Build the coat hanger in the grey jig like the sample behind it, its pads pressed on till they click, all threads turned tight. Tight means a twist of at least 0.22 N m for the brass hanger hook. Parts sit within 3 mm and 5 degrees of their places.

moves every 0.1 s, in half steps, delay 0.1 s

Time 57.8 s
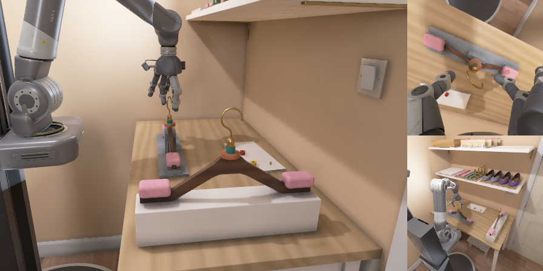C519 R467568544500600500449500586076t500448675i530624657m500548676r470625657e398457487

R500502500500484500500t500511488m500487485
R501502498500484500500t500513486m500488488
R500500500500484500500t500511489m500490493
R500502500500484500500m500491498
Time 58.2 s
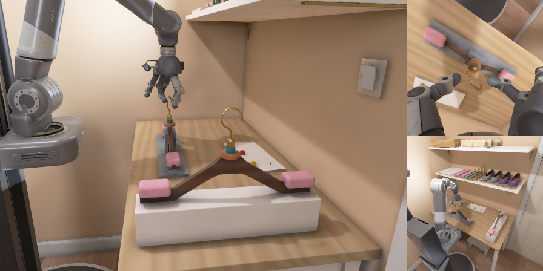C519 R467568544500600500439500579046t500463662i530624657m500532661r470625657e399457487

R500506500500484500500t500504497m500487499
R498508499500484500500t500502500m500488500
R500506500500486500500t500504501m500489500
R500506500500492500500t500508501m500495500
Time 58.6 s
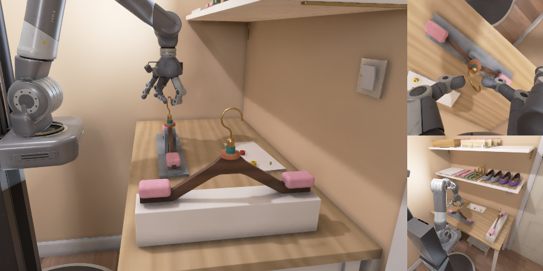C519 R467569544500600500430500571027t500469657i530624657m500519660r470625657e399457487

R500506500t500513501m500497500
R500508500t500512500
R500506500t500501499i500500501m500495498r500499500
R500504500t500506495i500495504m500483491r500497503
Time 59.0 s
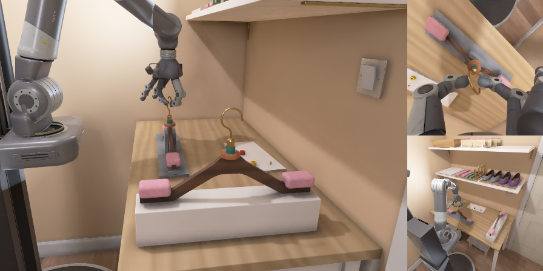C519 R467571544500600500428500569012t500480658i530624657m500515660r470624657e400457487

R500502500500506500500t500503500i500501500m500501500r500501499
R500500500500540500500t500509497i500497502m500491495r500498502
R500500500500578500500t500502502i500503498m500509505r500501499
R502498501500596500500m500506503r500503497
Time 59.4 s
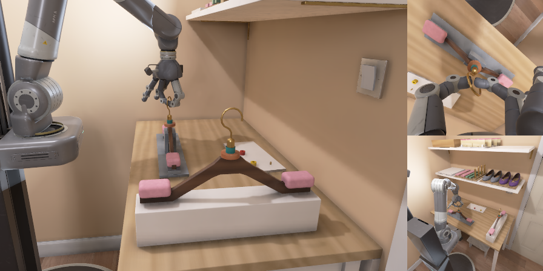C519 R467571544500600500445500583000t500484656i530622659m500507656r470622660e400457487

R502498501500598500500
R500500500500596500500
R500500500500596500500t500499501m500503501
R500500500500598500500
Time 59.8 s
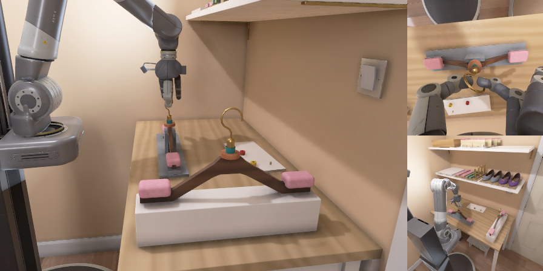C519 R467571544499600500516500599006t500484658i530624657m500513660r470622659e399457488

R502500499500598500500
R500500500500596500500t500499500
R500500500500596500500
R501500498500598500500
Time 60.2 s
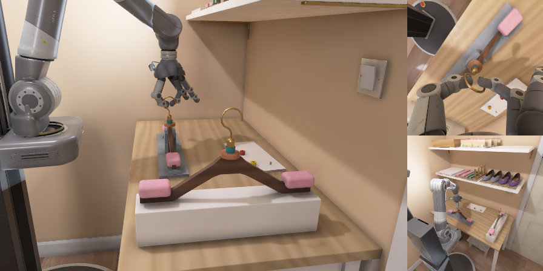C519 R467571544499600500579500561008t500483658i530624658m500515660r470622659e399457489

R501500498498598499500
R501500498498596499500
R501500498501596498500
R501500498501598498500
